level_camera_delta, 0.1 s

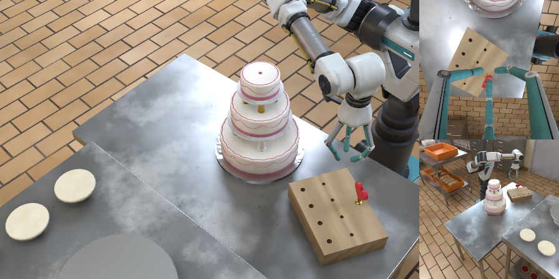R 302 1078 896, 0 100 0, 95 0 32, 28, tips 0 -21 199, 18 10 199, -17 10 199. Base. Camera 1292, -4 74 67, 100 6 0

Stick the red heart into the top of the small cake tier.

R533538466500503500506t500498500i502501501m497502501 B500500500
